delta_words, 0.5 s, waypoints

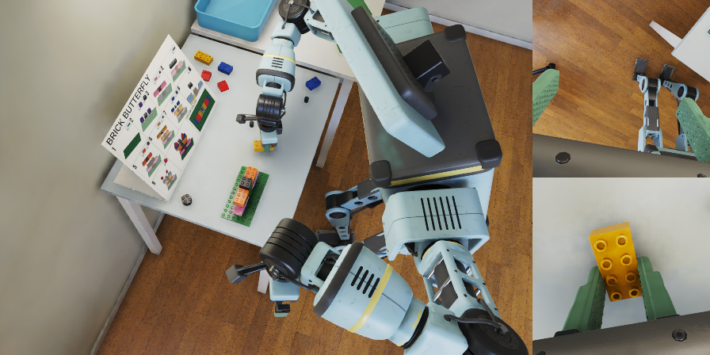R 63 1253 751, 0 100 1, -12 0 99, 30. L 68 847 199, 0 100 0, -3 0 100, 110. Base. Camera 2023, 5 89 45, 100 -5 0

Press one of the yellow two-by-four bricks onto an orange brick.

R left 25 up 89 near 66 ccw 23 close 13 L right 0 B500500500
